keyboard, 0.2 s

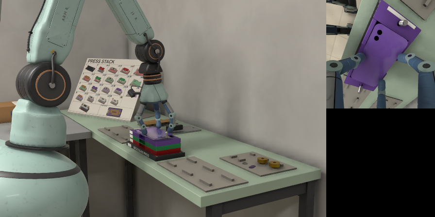R -25 297 1322, 7 100 4, 88 -8 46, 75, tips 0 -44 147, 39 25 147, -39 26 147. Base. Camera 374, 0 17 98, 100 2 0

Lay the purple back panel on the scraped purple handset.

> f5 x14
